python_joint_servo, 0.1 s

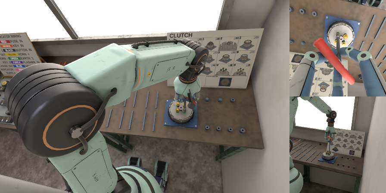R joints 35 6 111 6 55 -109, 330 -231 216, 0 0 -100, 34 94 0, 5, tips 0 -9 146, 10 6 146, -9 5 146. Torso joints 236. Base. Camera 21 -212 810, 45 23 -87, 15 -97 -18
arm.servo_j([0.611, 0.099, 1.942, 0.112, 0.965, -1.895])
arm.gripper.move(0.005)
arm.move_thumb(0.000, -0.009, 0.146)
arm.move_index(0.010, 0.006, 0.146)
arm.move_middle(-0.009, 0.005, 0.146)
torso.move(0.236)
base.move(0.000, 0.000, 0.000)

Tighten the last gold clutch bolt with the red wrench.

arm.servo_j([0.611, 0.102, 1.943, 0.112, 0.963, -1.616])
arm.gripper.move(0.000)
arm.move_thumb(0.000, 0.000, 0.141)
arm.move_index(-0.003, -0.002, 0.138)
arm.move_middle(0.004, -0.002, 0.139)
